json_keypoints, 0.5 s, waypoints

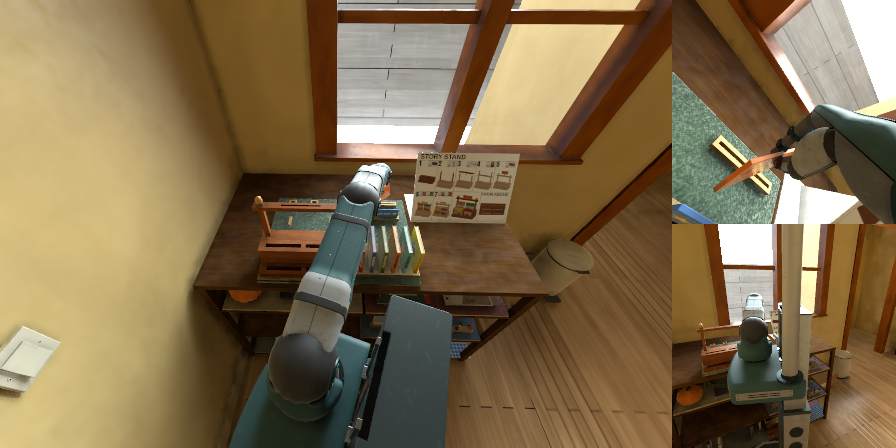R 84 -805 110, -19 -19 -96, 29 -95 13, 0, tips 11 41 123, 21 50 125, 6 44 66. Base. Head -70 47. Camera -33 97 843, 23 -64 -73, -94 -34 0
{"arm": {"points": [107.1, -782.2, 225.6, 81.1, -795.4, 108.8, 86.8, -814.4, 111.3], "thumb": [10.6, 40.9, 122.8], "index": [21.5, 49.7, 125.1], "middle": [6.3, 43.9, 66.0]}, "base": [0.0, 0.0, 0.000], "head": [-1.220, 0.820]}

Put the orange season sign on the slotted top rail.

{"arm": {"points": [146.0, -718.5, 303.9, 128.9, -716.5, 184.7, 134.1, -736.2, 185.3], "thumb": [21.6, 52.9, 118.8], "index": [19.3, 37.3, 120.1], "middle": [6.3, 44.9, 63.1]}, "base": [-0.1, 0.0, 0.000]}
